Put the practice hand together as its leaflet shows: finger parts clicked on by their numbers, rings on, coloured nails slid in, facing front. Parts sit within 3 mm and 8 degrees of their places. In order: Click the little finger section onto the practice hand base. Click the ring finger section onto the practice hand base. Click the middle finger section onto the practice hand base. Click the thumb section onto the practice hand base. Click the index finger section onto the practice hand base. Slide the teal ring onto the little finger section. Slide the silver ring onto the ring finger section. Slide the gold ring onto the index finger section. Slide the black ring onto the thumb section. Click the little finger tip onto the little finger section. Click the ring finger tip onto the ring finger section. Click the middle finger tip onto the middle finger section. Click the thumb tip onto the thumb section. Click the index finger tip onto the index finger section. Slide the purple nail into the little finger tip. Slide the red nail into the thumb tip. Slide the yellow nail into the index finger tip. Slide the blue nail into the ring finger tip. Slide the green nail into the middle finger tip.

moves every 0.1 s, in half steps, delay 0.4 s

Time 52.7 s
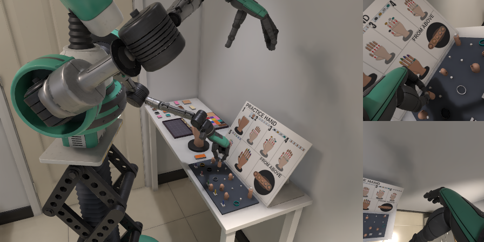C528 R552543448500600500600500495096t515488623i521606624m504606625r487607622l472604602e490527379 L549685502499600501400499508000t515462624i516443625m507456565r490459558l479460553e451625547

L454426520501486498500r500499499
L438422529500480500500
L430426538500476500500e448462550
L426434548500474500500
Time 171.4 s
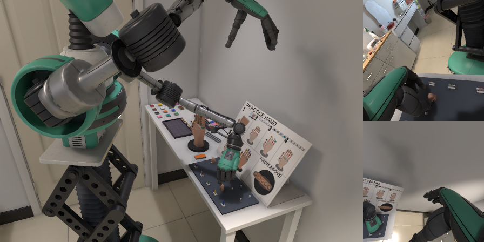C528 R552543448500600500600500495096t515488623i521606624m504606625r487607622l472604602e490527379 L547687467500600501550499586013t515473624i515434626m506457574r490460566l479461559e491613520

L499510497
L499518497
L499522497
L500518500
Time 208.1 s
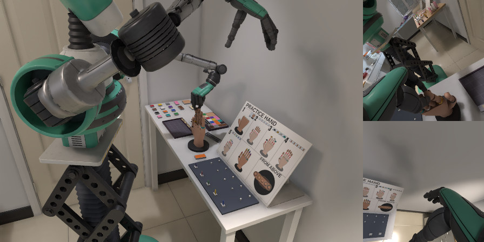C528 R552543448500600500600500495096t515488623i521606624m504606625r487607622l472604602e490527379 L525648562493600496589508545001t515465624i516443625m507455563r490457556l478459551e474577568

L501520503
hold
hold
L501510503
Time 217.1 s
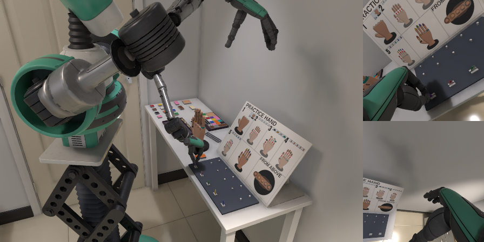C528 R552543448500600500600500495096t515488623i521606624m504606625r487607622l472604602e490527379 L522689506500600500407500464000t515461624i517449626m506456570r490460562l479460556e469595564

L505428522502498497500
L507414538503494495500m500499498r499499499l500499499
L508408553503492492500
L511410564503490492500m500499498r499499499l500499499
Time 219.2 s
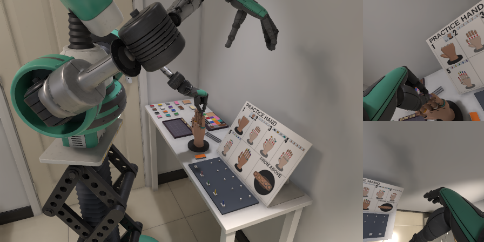C528 R552543448500600500600500495096t515488623i521606624m504606625r487607622l472604602e490527379 L530644545516598510418519446000t515461624i517449626m506455562r490457556l478458551e442567579

hold
hold
L501500498
L501502498
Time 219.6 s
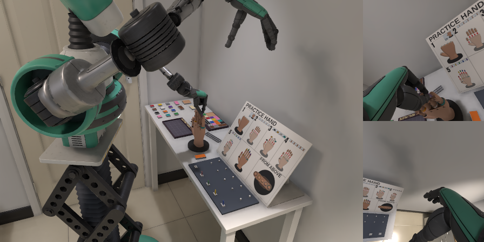C528 R552543448500600500600500495096t515488623i521606624m504606625r487607622l472604602e490527379 L529645545516598510418519446000t515461624i517449626m506455562r490457556l478458551e442567579

L503504499
L502508501
L502508501
L502508501
L502508501
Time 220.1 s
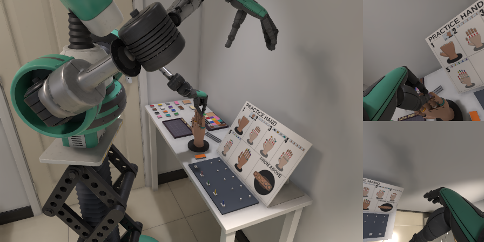C528 R552543448500600500600500495096t515488623i521606624m504606625r487607622l472604602e490527379 L530645545516598510418519446000t515461624i517449626m506455562r490457556l478458551e442567579

L502508501
L502506501
L503504502
hold
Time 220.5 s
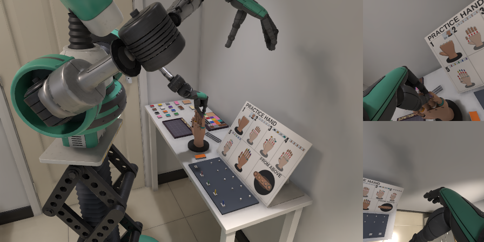C528 R552543448500600500600500495096t515488623i521606624m504606625r487607622l472604602e490527379 L530647545516598510418519446000t515461624i517449626m506455562r490457556l478458551e443568579

hold
hold
Lt501496499i501504499
Lt499500500i500501500
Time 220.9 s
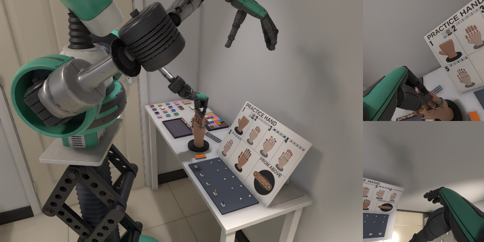C528 R552543448500600500600500495096t515488623i521606624m504606625r487607622l472604602e490527379 L530648546516598510418519446000t515461624i517449625m506455562r490457556l478458551e443568579

Lt500501500i500499500
Lt500502500i499498500
Lt500502500i499497500
Lt500502499i499495500
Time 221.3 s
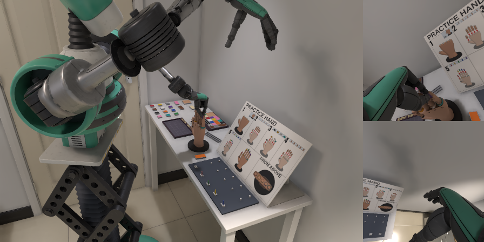C528 R552543448500600500600500495096t515488623i521606624m504606625r487607622l472604602e490527379 L530648546516598510418519446000t515461624i517448626m506455562r490457556l478458551e444568579

Lt501506500i498485501m500501504r500502503l500501501
Lt501507500i498482500m500501506r500501503l501502505
Lt501504500i498481498m500499507r500502507l500501504
Lt500499500i500496499m500500505r500501504l500501503
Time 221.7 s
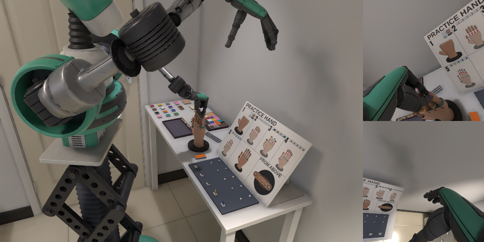C528 R552543448500600500600500495096t515488623i521606624m504606625r487607622l472604602e490527379 L531648546516598510418519446000t514464625i517449625m506455562r490457556l478458551e444568579

Li500504500m500499504l500500502
Lr500500502
Li500505500m500500502l501500502
Lm500500502r500500502
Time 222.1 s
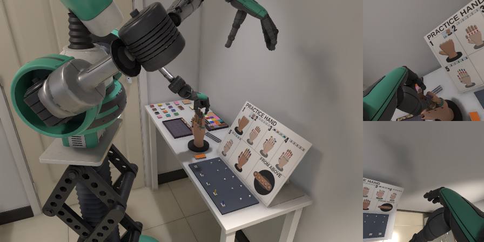C528 R552543448500600500600500495096t515488623i521606624m504606625r487607622l472604602e490527379 L531648546516598510418519446011t515470624i515432625m506455569r490459561l478460555e444568579

Lr500500502l500500502
L499498497m500500501l500500502
L501490484499500502500m500501501
L498486466498504503500r500501501
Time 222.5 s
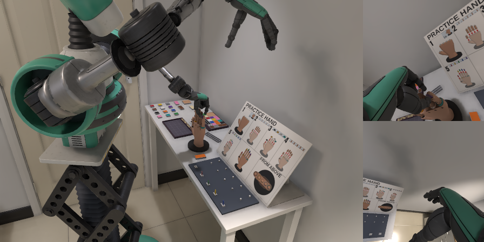C528 R552543448500600500600500495096t515488623i521606624m504606625r487607622l472604602e490527379 L531648546516598510418519446006t515468624i515437625m506455572r490459563l478460557e444568579

L498496437497508505500m500501501
L496512414496510507500
L496530400495510511500e565542485
L495542397495512511500e573546476
L497550398496512509500e577548469
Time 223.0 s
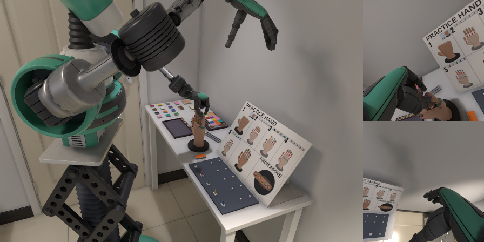C528 R552543448500600500600500495096t515488623i521606624m504606625r487607622l472604602e490527379 L531647543515598509417518447005t515468624i515438625m506456574r490459565l478460559e445569579

L495556401496510509500
L496562407496510509500
L496570411496510509500
L497578417497510508500
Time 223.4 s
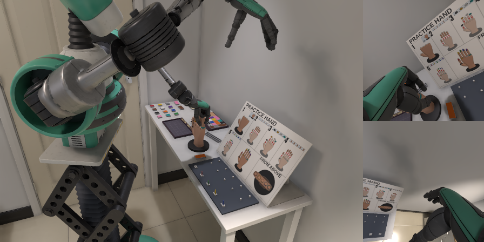C528 R552543448500600500600500495096t515488623i521606624m504606625r487607622l472604602e490527379 L530652524510599505413511453005t515468624i515438625m506457574r490460566l478460559e456576576

L496584426497508508500
L497586443497506505500e534548451
L498582458498504503500e524540459
L499568476499504502500e515532469
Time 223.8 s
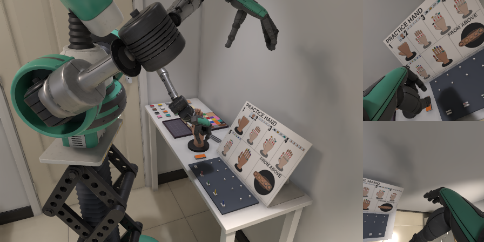C528 R552543448500600500600500495096t515488623i521606624m504606625r487607622l472604602e490527379 L528664505504600503409504459005t515468624i515438625m506457574r490460566l478460559e470587567

L498552489e506524480
L499528497
hold
hold
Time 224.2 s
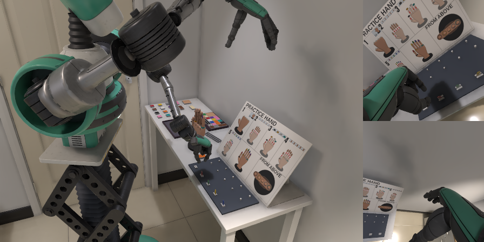C528 R552543448500600500600500495096t515488623i521606624m504606625r487607622l472604602e490527379 L528679493500600501407500463005t515468624i515438625m506457574r490460566l478460559e478598557

hold
L499506502498500499500
L501512503498498499500
L501518503
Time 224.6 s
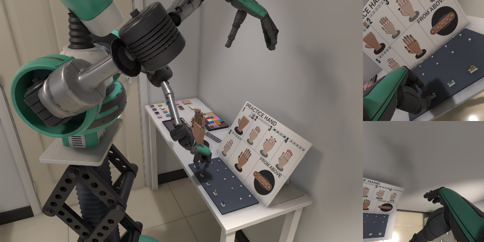C528 R552543448500600500600500495096t515488623i521606624m504606625r487607622l472604602e490527379 L528688491499600501407499464005t515468624i515438625m506457574r490460566l478460559e479601554

L502516501
L500512500
L500506500
hold
hold
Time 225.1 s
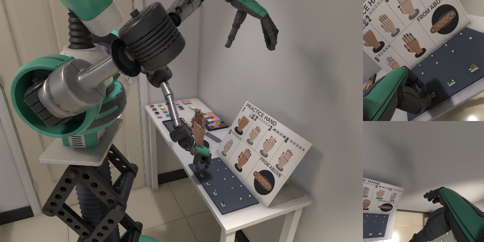C528 R552543448500600500600500495096t515488623i521606624m504606625r487607622l472604602e490527379 L528691491499600500407500464005t515468624i515438625m506457574r490460566l478460559e478602554

Lt500498500i500503500
Lt500495500i501505500
L500500500
Lt500495500i501505500
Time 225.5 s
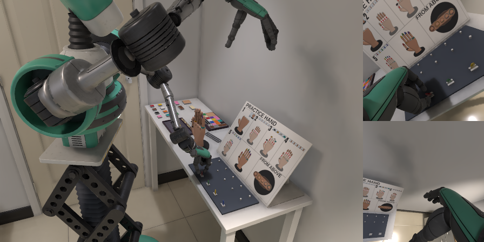C528 R552543448500600500600500495096t515488623i521606624m504606625r487607622l472604602e490527379 L528692491499600500407500464005t515468624i515438625m506457574r490460566l478460559e478603553

Lt500496500i500505500
Lt500496500i500505500
L500498500t500496500i501505500
L500494500t500498499i501503499
L500490500t500494497i501507497m500500498r500500499l501500499
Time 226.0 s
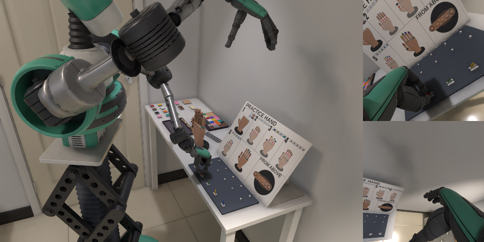C528 R552543448500600500600500495096t515488623i521606624m504606625r487607622l472604602e490527379 L528692491499600500407500464000t515463624i516443626m506457574r490460566l478460559e478603553

L500484500t501491496i501508496m500500497r500500497l501500497
L500480500i501505497m500500497
Lt501490497i501503498m500500497r500500497
L498494499m500500497r500500497l501500498
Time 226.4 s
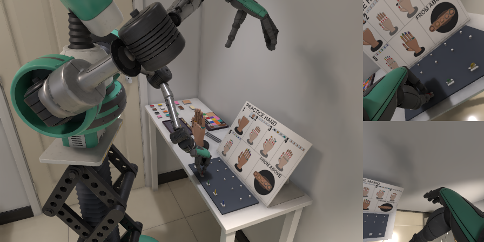C528 R552543448500600500600500495096t515488623i521606624m504606625r487607622l472604602e490527379 L528692491499600500407500464000t515461625i517447626m506457574r490460566l478460559e478603553

Li500503498m500500497l501499498
hold
Li500503498m500500497r500500497l500500498
L500488500
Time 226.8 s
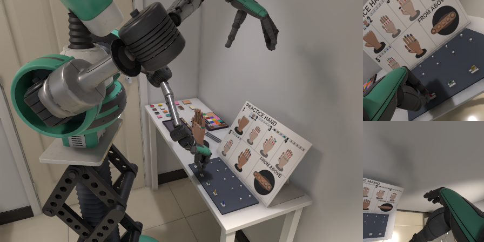C528 R552543448500600500600500495096t515488623i521606624m504606625r487607622l472604602e490527379 L528689491500600500407500464000t515462624i517450625m506457571r490460563l479460556e478602554

L501466503t502490497m500500497l500500498
L500440507499500497500m500500497r500499498l500499498
L498416518e490458534
L497402531501498498500e484446542
